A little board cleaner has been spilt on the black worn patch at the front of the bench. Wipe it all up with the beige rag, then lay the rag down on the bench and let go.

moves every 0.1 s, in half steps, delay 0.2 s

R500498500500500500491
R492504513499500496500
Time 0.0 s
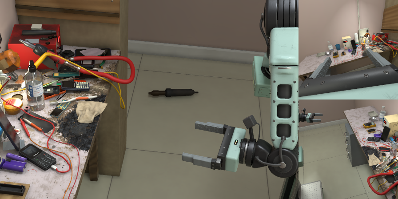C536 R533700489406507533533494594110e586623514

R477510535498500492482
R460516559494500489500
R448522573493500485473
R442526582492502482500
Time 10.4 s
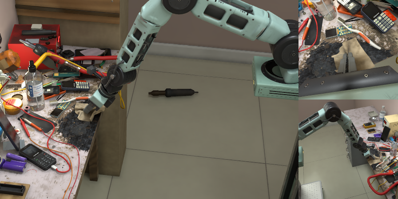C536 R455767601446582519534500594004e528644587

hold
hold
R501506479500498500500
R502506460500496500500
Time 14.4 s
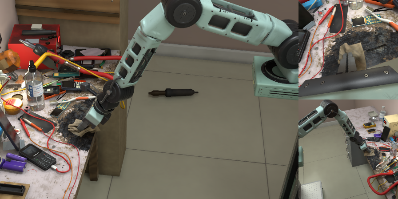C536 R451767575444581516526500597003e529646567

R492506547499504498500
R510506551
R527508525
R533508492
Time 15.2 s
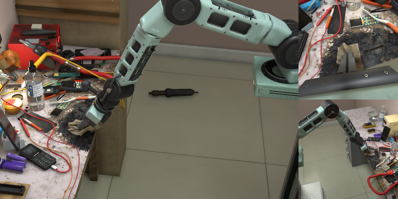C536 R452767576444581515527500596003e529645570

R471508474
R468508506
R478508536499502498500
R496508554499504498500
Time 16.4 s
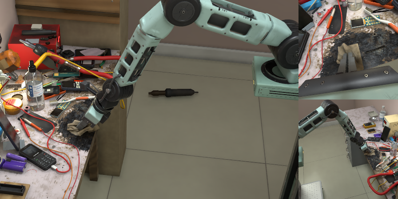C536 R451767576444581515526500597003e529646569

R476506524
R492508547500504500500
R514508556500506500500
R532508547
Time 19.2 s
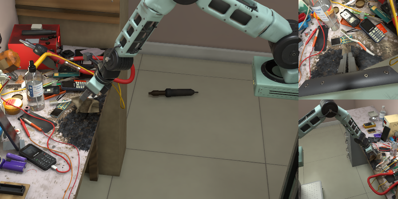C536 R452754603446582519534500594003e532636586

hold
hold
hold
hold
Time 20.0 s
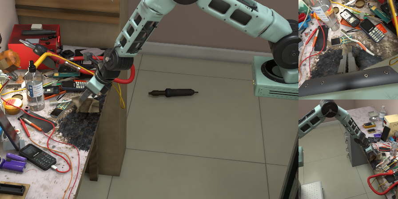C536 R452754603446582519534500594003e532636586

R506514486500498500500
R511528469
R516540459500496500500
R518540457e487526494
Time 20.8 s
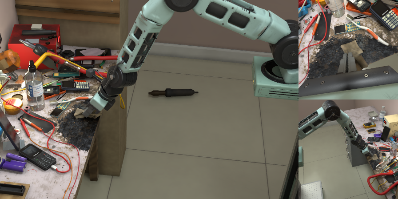C536 R456766591445582517531500595004e529643585

R497508444500494500500
R482508449
R466508473499498498500
R462508500
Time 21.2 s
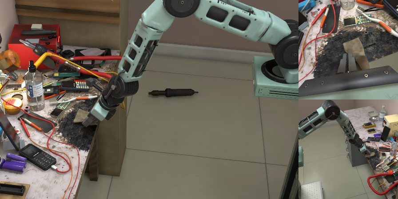C536 R455767581444581517528500596004e528644577

R481508525497502499500
R507508534
R525508513
R529508478502498499500
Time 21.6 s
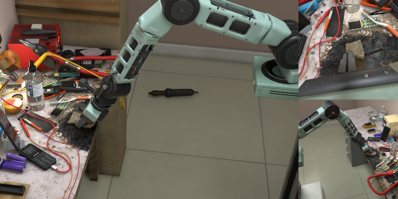C536 R451767583445582516528500596003e528646577

R522508451501496497500
R508508439499494498500
R492508437497494499500
R482508445
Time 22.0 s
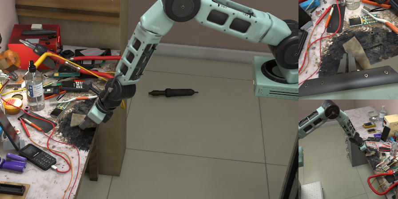C536 R454767576444581516526499597004e528645573

R469508457499496496500
R462508479
R467508508497500499500
R481508538498504501500
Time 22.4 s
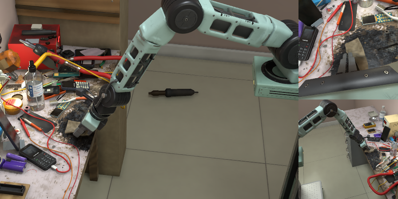C536 R448767568444582515524499597004e529649561

R499508557
R520508555500504500500
R535508531499504498495
R542508499499500498500
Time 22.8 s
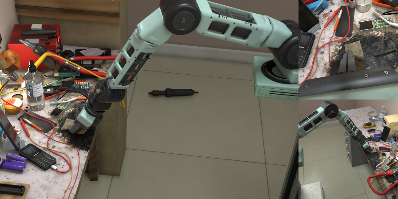C536 R447767576444581515526500597002e528648570

R532508469499496498500
R514508451499496498500
R493508446499496496500
R476508457499496498500
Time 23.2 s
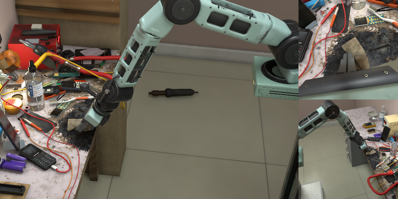C536 R452767572443581515525500597001e528646571

R471508488499498498500
R474508523497502499500
R484508549498504501500
R501508563500504500500
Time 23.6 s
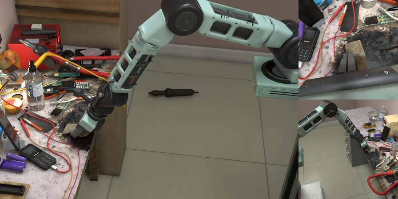C536 R447767569444582514524500597001e529649563

R518508563502506499500
R531508557501506497500
R543508535
R547508510
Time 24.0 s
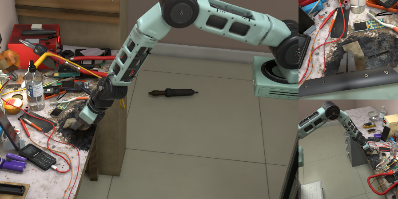C536 R449767580444581516527500596001e527647576

R531508478499498498500
R510508459499496498500
R488508468
R473508494
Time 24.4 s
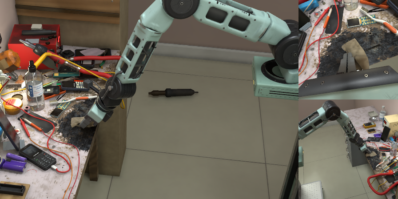C536 R454767578444581516527499596001e528645578

R474508525497502499500
R488508548499504498500
R508508563500506500500
R523508558
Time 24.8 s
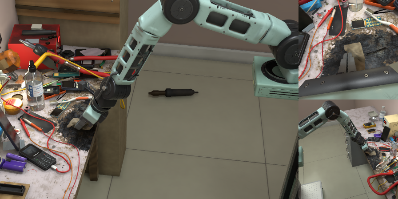C536 R450767581444582516527500596001e528646577

R538508532
R542508501
R531508471501498496500
R509508457
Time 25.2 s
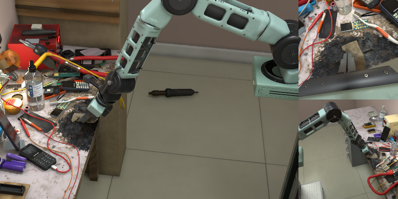C536 R455767587444581517529500596001e528644586

R484508463499498496500
R469508487
R473508519498500501500
R485506545498504501500
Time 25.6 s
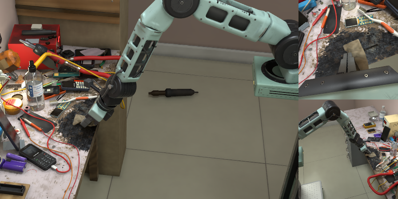C536 R453767582445582517528499596001e528645579

R499500563500506500500
R506490565
R506466559500504500500
R504440551500506500500
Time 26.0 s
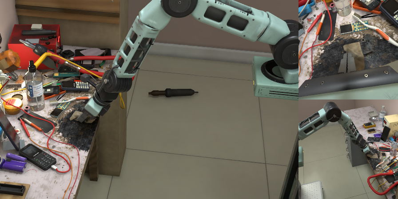C536 R452766592445582518530500595001e528645586

R502438546
R504452539500504500500
R503476522
hold
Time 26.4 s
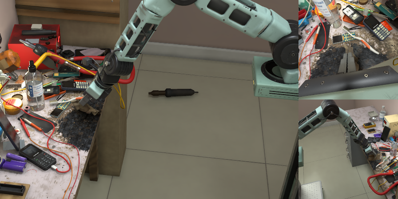C536 R452755602446582519533500594001e532637588

R502496499
hold
hold
hold
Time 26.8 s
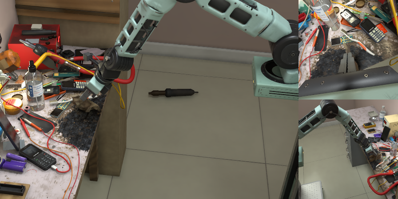C536 R452754603446582519534500594001e533636588

hold
hold
hold
hold
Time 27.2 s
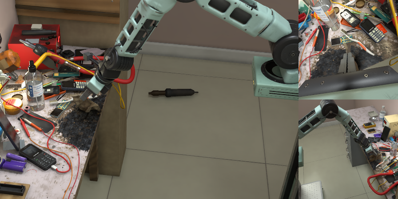C536 R452754603446582519534500594001e533636588

hold
hold
R500506481
R502516460500498500500
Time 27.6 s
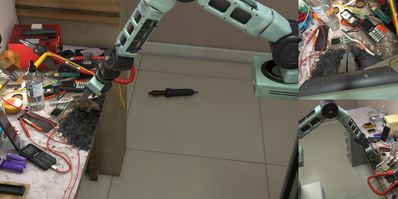C536 R452754603446582519534500594001e533636588

R502522447502496499500
R503522444500494500500
R502524441500494500500
R502524441500494500500e491520465
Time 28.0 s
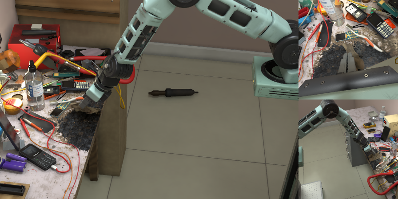C536 R452759593446582518531500595001e531639584

R501524439
R503522442500496500500
R502524441500494500500
R503522442500494500500
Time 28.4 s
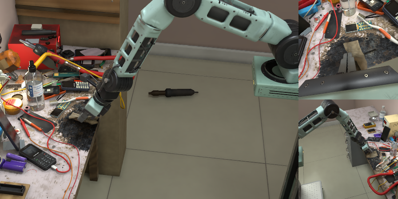C536 R452764581445582516528500596001e529643576

R504514440501494502500
R502508441500494500500
R486508450
R469508468
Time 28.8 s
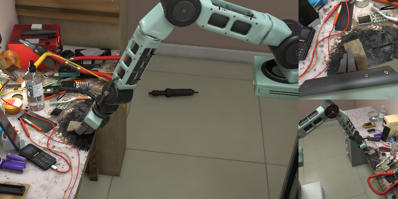C536 R451767569444581515524499597001e528646568

R465508501497500499500
R475508533498502501500
R502508552500504500500
R527508546
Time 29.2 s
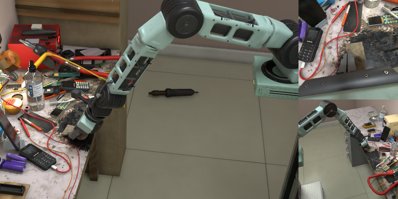C536 R445767568444582514524500597001e528650563

R538508513
R535508478499498498500
R515508455499496496500
R490508455499496496500
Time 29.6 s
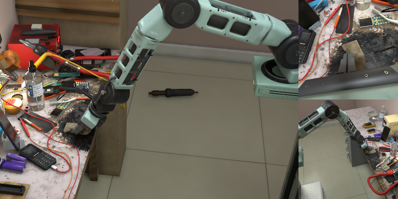C536 R450767571443581515525500597001e528647570

R472508479
R468508512499500498500
R482506543500504500500
R501504561500506500500
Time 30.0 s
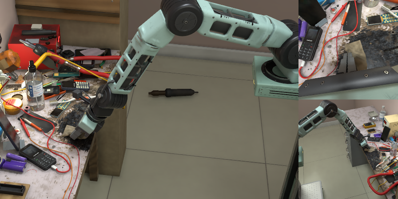C536 R446767567444582513523500597001e529649562

R511494574500506500500
R516484575500506500500
R516468575500506500500
R516460575500506500500
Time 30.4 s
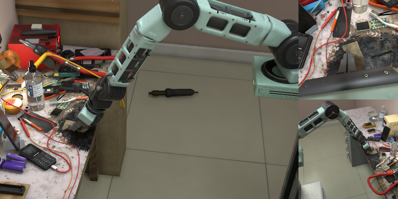C536 R447766580445582516527500596001e528647574

R518458576500506500500
R518460576500508500500
R514466565500506500500
R512476551500504500500
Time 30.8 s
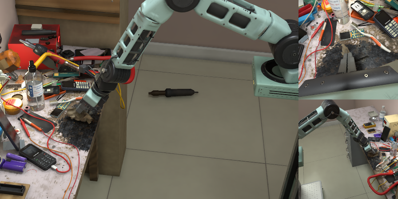C536 R451757596445582518532500595001e531638585

R509488529
R503492510500502500500
hold
hold
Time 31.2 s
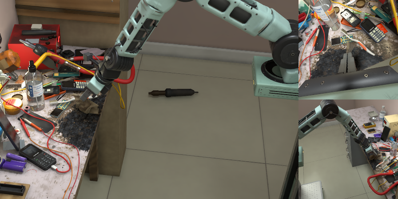C536 R452754603446582519534500594001e532636589

hold
hold
hold
hold
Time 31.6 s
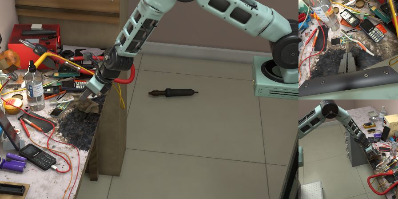C536 R452754603446582519534500594001e532636589

hold
hold
R501512497
R503528495
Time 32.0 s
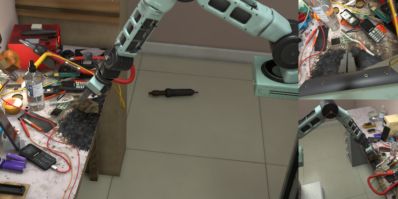C536 R452754603446582519534500594001e533636589

R502538493
R502538493
R502534493
R503526495500498500534
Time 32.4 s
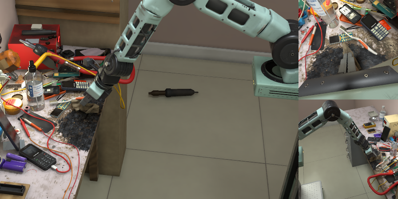C536 R452762602446582519534500594001e530641592

R501514497
R502506499
hold
hold
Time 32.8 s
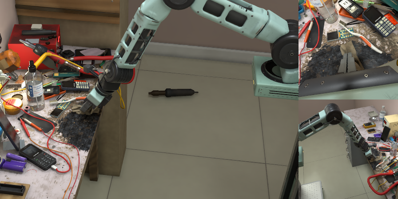C536 R452766601446582519533500594011e529645593

hold
hold
hold
R502482499501500504500
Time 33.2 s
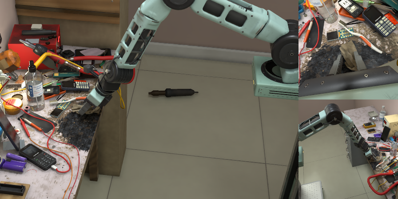C536 R452766601446582519533500594035e529645594

R504464499503500510500
R508440499504500513500
R516426499504500513500
R528418497506500513500
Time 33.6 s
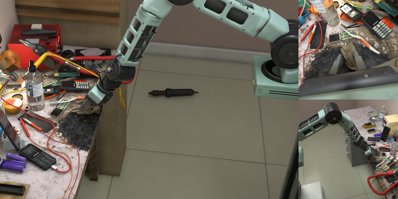C536 R453759601441578520533500594035e531640597

R539422496506500511500
R541434497502500508500
R535450497502500506500
R522470497
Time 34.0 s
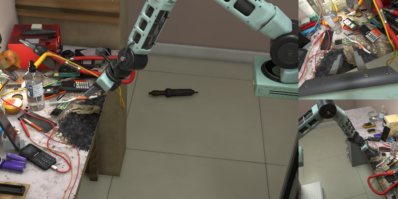C536 R460743601435573523533500594035e540626599

hold
hold
hold
hold
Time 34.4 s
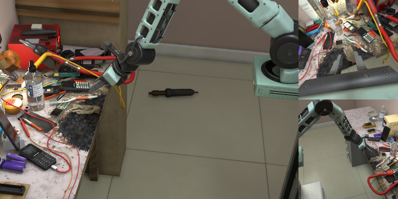C536 R463740600434572523533500594035e542623599

hold
hold
hold
hold
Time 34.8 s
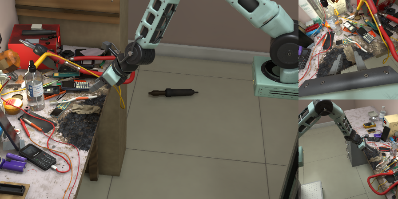C536 R463740600435572523533500594035e542623598

hold
hold
hold
hold
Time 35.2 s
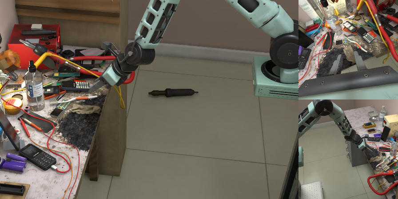C536 R463740600435572523533500594035e542623598

hold
hold
hold
hold
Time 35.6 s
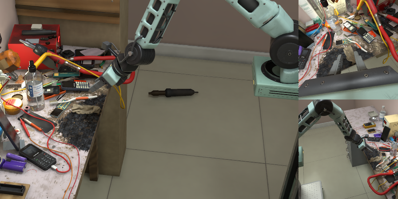C536 R463740600435572523533500594035e542623598

hold
hold
hold
hold
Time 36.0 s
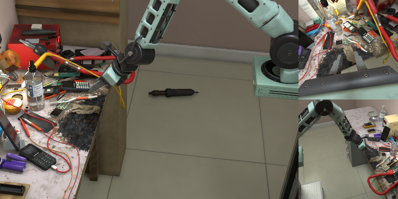C536 R463740600435572523533500594035e542623598

done
